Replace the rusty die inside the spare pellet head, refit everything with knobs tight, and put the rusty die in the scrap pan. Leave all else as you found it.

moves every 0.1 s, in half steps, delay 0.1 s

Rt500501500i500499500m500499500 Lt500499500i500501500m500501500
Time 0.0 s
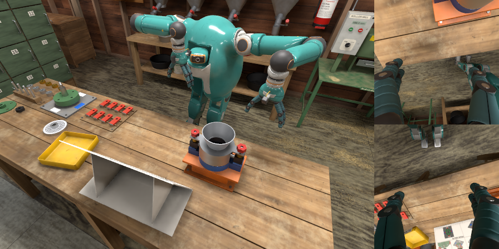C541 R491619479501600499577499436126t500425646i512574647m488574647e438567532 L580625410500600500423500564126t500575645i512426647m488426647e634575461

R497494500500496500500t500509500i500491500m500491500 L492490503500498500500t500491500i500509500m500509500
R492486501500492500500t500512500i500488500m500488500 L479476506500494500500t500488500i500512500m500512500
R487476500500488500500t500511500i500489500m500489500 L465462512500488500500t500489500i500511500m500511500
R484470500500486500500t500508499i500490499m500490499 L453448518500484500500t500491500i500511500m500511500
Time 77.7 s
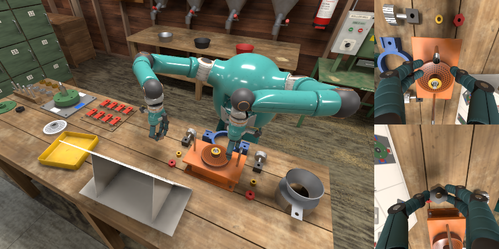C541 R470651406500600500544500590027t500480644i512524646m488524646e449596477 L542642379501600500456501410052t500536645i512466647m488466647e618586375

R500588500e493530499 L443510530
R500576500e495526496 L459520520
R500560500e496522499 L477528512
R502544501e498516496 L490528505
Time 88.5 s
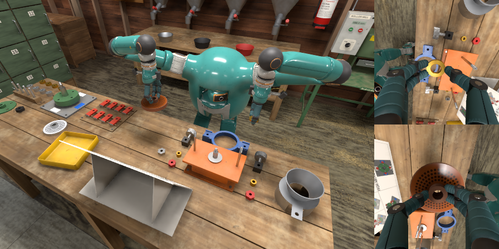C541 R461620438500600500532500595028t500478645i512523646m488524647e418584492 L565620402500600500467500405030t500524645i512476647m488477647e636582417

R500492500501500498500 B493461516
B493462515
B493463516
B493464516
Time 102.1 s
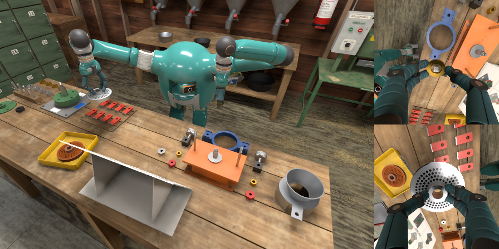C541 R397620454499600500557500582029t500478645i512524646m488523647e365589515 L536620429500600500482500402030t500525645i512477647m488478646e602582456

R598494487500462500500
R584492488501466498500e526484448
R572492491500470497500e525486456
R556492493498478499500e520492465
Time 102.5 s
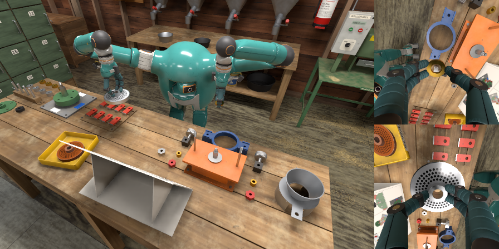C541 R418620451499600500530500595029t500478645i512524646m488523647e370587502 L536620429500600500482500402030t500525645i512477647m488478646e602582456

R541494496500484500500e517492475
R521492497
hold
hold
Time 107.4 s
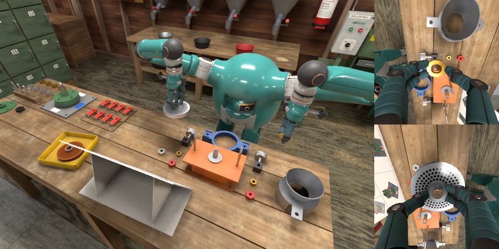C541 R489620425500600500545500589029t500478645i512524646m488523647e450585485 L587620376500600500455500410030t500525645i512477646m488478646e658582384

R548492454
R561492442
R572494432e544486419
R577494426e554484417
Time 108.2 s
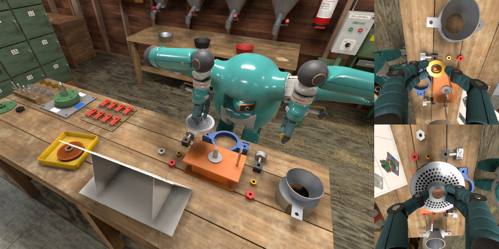C541 R515621399500600501545499589029t500478645i512523646m488523647e468582453 L587620376500600500455500410030t500525645i512477646m488478646e658582384

R565514440e563504446
R547536458e540514463
R521546479e513524479
R505546494e494526492
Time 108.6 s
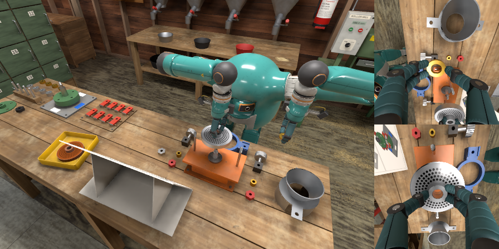C541 R530626385500600501545499589029t500478645i512523646m488523647e482583440 L587620376500600500455500410030t500525645i512477646m488478646e658582384

R499536502e489516501
R500522503e493506502
R500506503e496502502
R499496502500498500500e499498502
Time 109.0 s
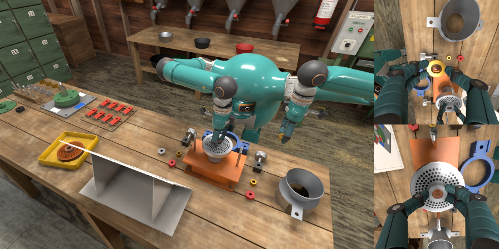C541 R530636384500600500545500589029t500478645i512523646m488523647e481588439 L587620376500600500455500410030t500525645i512477646m488478646e658582384

Re499500502
hold
hold
R502494501502500501500
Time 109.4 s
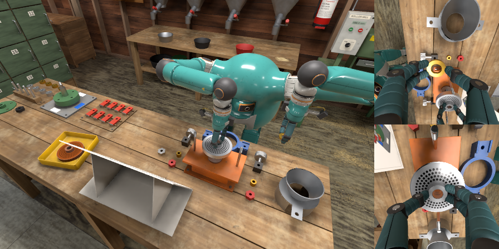C541 R530636384500600500544500590029t500478645i512523646m488523647e480588439 L587620376500600500455500410030t500525645i512477646m488478646e658582384

R502500501505500504500
R500504500
R500506500
R502506501
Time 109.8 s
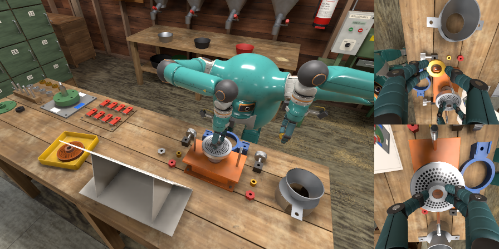C541 R530637384498600502544499590029t500478645i512523646m488523647e481589438 L587620376500600500455500410030t500525645i512477646m488478646e658582384

R502504501
R502504501
R502506501e496504502
R500506500e499500502
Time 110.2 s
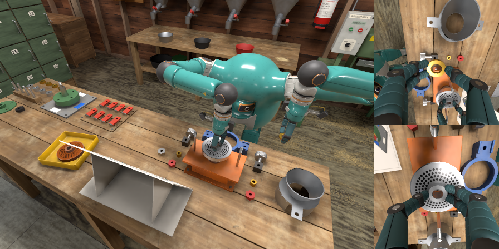C541 R530641384498600502544499590029t500478645i512523646m488523647e481591438 L587620376500600500455500410030t500525645i512477646m488478646e658582384

R500506500e499500502
Re500500500
hold
hold
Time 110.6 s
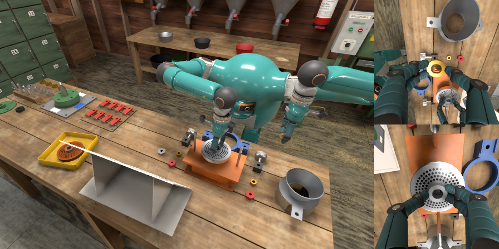C541 R530643384498600502544499590029t500478645i512523646m488523647e481591438 L587620376500600500455500410030t500525645i512477646m488478646e658582384

hold
R502506501
R502518501
R500524503
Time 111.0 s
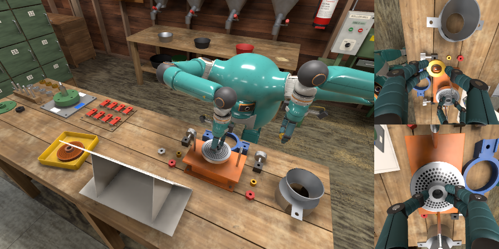C541 R530644384498600502544499590029t500478645i512523646m488523647e480592437 L587620376500600500455500410030t500525645i512477646m488478646e658582384

R502520501
R502512501
R502506501
R502500501
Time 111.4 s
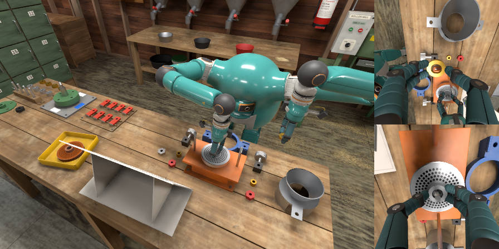C541 R530650384498600502544499590029t500478645i512523646m488523647e479595437 L587620376500600500455500410030t500525645i512477646m488478646e658582384

hold
hold
R502500501t500515495i500488496m500488496
R502500501500502500500t500501500i500499500m500499500
Rt500498500i500501500m500501500
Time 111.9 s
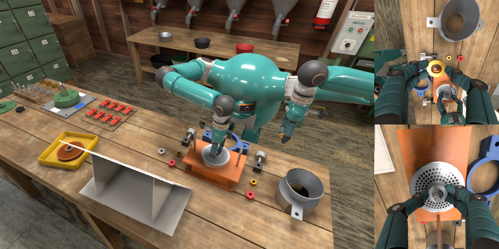C541 R530651384498600502544499590029t500477645i512524646m488523646e479596437 L587620376500600500455500410030t500525645i512477646m488478646e658582384

Rt500498500i500503500m500503500
Rt500497500i500504500m500504500
R500498500t500492500i500508500m500508500e503494500
R500484500t500491499e502486504
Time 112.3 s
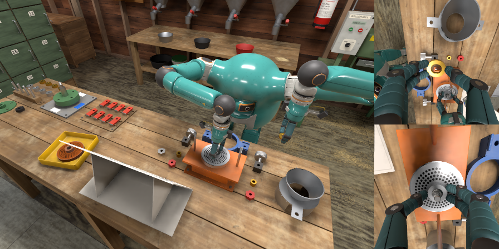C541 R530651384499600502545499589036t500473646i512527647m488527647e479596437 L587620376500600500455500410030t500525645i512477646m488478646e658582384

R500464500t500494500e505480504
R499446502i500502500e505474507
R490434505e500470513
R462450520e472480529
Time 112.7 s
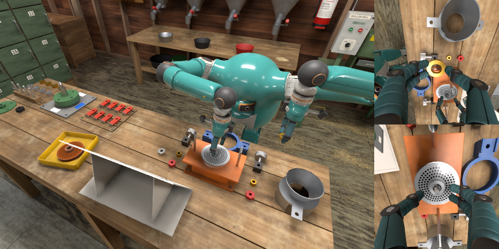C541 R530642385499600502545499589049t500466646i512533647m488533647e480591438 L587620376500600500455500410030t500525645i512477646m488478646e658582384

R430472535498498499500e445486548 L497500500
R412490543 L482500503
R408498545 L462500507
R410504543498500499500 L444504510
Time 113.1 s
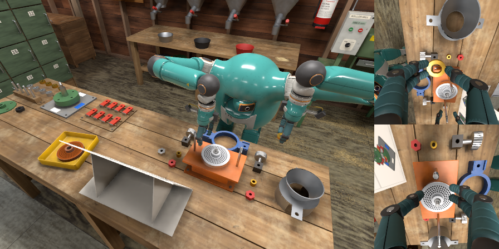C541 R515637392499600501544499590049t500466646i512533647m488533647e470588447 L585620376500600500455500410030t500525645i512477646m488478646e657582383

R410506543e440508572 L430506511
R411512539e450510567 L414506513
R410522533e456516563 L406508514
R410534525e463518558 L402510516
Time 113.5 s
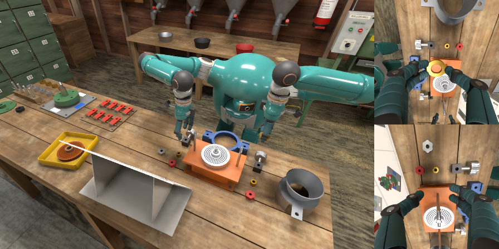C541 R495639402500600500544500590049t500466646i512533647m488533647e457591462 L568621379501600500455500411030t500525645i512477646m488478646e643580379

R412544516500500500500 L399508516
R420552513 L402506516
R430560511 L403510514
R449566506 L405516515e410498515
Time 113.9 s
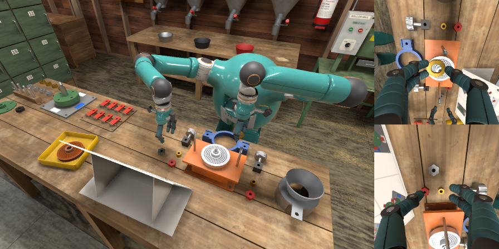C541 R476649405500600500544500590049t500466646i512533647m488533647e450596474 L546623382501600500455501410030t500525645i512477646m488478646e621579379

R468566504 L413524515
R485560503 L445544508
R496552502 L476562503
R501536498500500500500 L494560500
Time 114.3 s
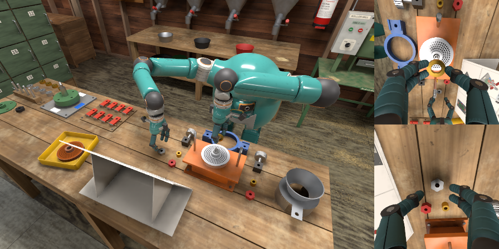C541 R469663406500600500544500590049t500466646i512533647m488533647e447602477 L530631385501600500455501410030t500525645i512477646m488478646e604580381

R501524498 L500550500
R500514500 L502538501
L500526500
L500512500
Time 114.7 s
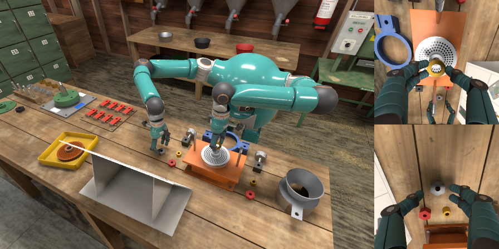C541 R469668406500600500544500590049t500466646i512533647m488533647e447604477 L530641385500600500455500410030t500525645i512477646m488478646e604586379

hold
hold
R500510500 L502510501
R499520502 L502522501
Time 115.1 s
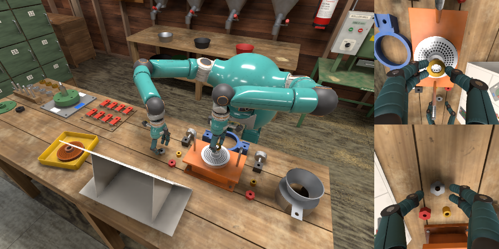C541 R469668406500600500544500590049t500466646i512533647m488533647e447604477 L530642385500600500455500410030t500525645i512477646m488478646e604586378

R499526502 L501526498
R500526500e498502499 L500524500
R502522501 L500522500
R500516500 L500518500
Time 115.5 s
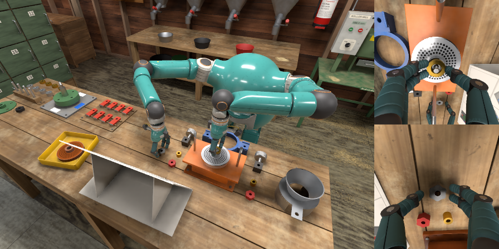C541 R469674406500600500544500590049t500466646i512533647m488533647e447606477 L530648385500600500456500410030t500525645i512477646m488478646e604589378

R500510500
hold
hold
R500500500t500505500i500496500m500496500 Lt500492498i500506499m500506499
Ri500495500m500495500 Lt500497500i500502500m500502500
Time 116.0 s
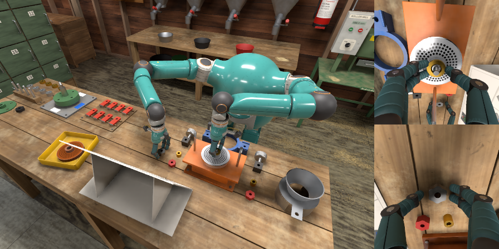C541 R470675406500600500544500590049t500466646i512533647m488533647e447606476 L530650385500600500456500410030t500525645i512477646m488478646e604590377

Rt500506500i500495500m500495500 Lt500501500i500499500m500499500
Rt500506500i500495500m500495500 Lt500502500i500498500m500498500
Rt500506500i500495500m500495500 L500502500t500503500i500497500m500497500
Rt500506500i500495500m500495500 Lt500504500i500496500m500496500
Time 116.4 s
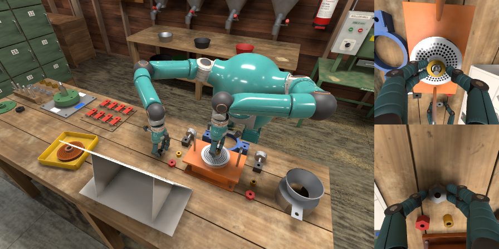C541 R469675406500600500544500590037t500473646i512527647m488527647e447606476 L530650385500600500456500410034t500527645i512475647m488476647e604590377

Rt500506500i500495500m500495500 Lt500509500i500490500m500489500
Rt500501500i500499500m500495500 Lm500491500
Rt500507498i500496499m500495499
Rt500518493i500487496m500487496
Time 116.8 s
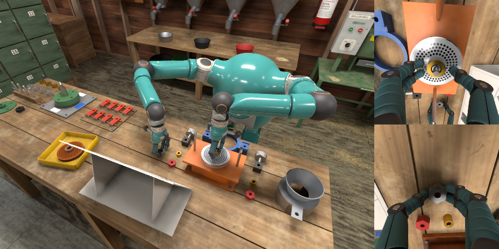C541 R469675406500600500544500590031t500476646i512524647m488523647e447606476 L530650385500600500456500410051t500535645i512467647m488467647e604590377

Rt500529486i500479492m500480492
Rt500530485i500477491m500477491 Lm500499500
R500496500i500476491m500476490 L503498500
R500482500 L514490493
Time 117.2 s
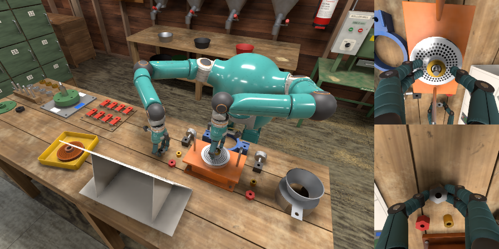C541 R469675406500600500544500590027t500479645i512523646m488523647e447606476 L530650385500600500456500410053t500536645i512465647m488466647e604590377

R500462500 L527480487
R500438500 L547472480
R501420498 L562468471
R503406497 L578476462
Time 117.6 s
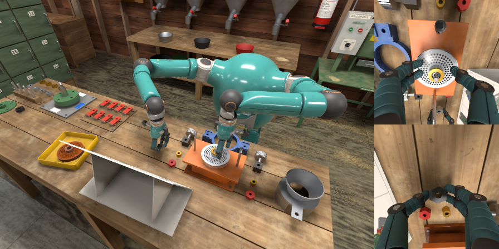C541 R469668406500600500544500590026t500479645i512523646m488523647e447604477 L536646382500600500455500410054t500536645i512465647m488465647e610588376

R505398497e510460498 L588488457e592492495
R514398496e515458489 L593494456
R526400491e520460477 L592494461
R544410483500496500500 L585498478
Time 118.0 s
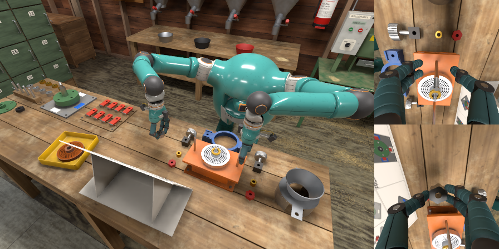C541 R472643406500600500544500590026t500479645i512523646m488523647e449596477 L557642372500600500456500410054t500536645i512465647m488465647e629587375

R562422477500490500500 L578500499
R579442473500482500500 L563502515
R588460468500476500500 L547502525
R594478465500476500500e545480439 L530504523
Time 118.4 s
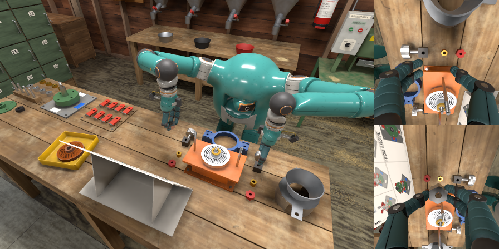C541 R487627400500600500535500594026t500479645i512523646m488523647e455589467 L573642373500600500455500410054t500536645i512465647m488465647e646587377

R598492463500478500500e550482440 L520502517
R600498464500478500500e554488438 L511500509
R600500464500478500500e556496438
R598500466500480500500e561494442 L500500500
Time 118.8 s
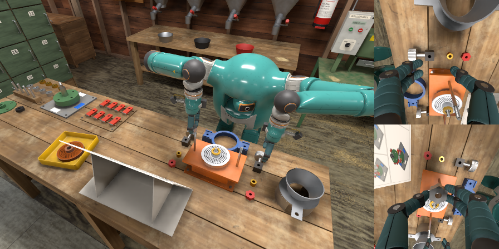C541 R509625392500600500517500598026t500479645i512523646m488523647e466585453 L577643376500600500456500410054t500536645i512465647m488465647e651588378

R595506466498480499500e563496446
R577524472498484499500
R557542480500488500500
R530552489
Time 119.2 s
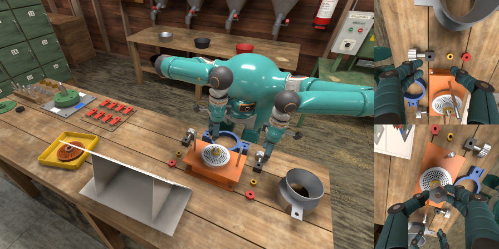C541 R528629385500600500504500600026t500479645i512523646m488523647e479586441 L577643376500600500455500410054t500536645i512465647m488465647e651588378

R510552498t500528487m500476490
R500540500
R500528500
R500514500
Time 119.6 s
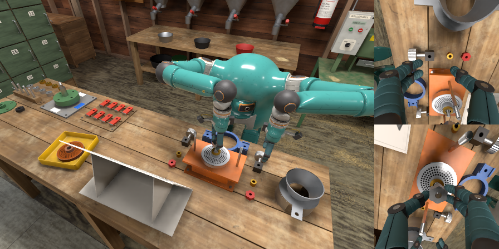C541 R530639384500600500503500600026t500479645i512523646m488523647e480591438 L577643376500600500455500410054t500536645i512465647m488465647e651588378

hold
hold
hold
R500500500504498498500
R500504497507498498500
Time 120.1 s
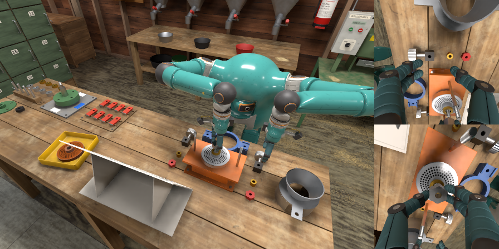C541 R530640385500600500503500600026t500479645i512523646m488523647e479592438 L577643376500600500456500410054t500536645i512465647m488465647e651588378

R500508497506500500500e505500497
R500510500e503496500
R502510501
R500512500
